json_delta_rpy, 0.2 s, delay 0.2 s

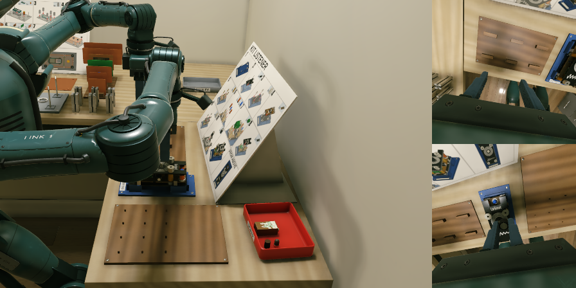R 412 46 94, 0 0 -100, 0 -100 0, 19. L 347 285 131, 0 0 -100, -2 -100 0, 68. Base. Camera 409 -849 584, 12 88 -46, 99 -9 7

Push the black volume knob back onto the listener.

{"right": {"position": {"x": -0.6, "y": 0.4, "z": -0.8}, "grip": 0.00}}
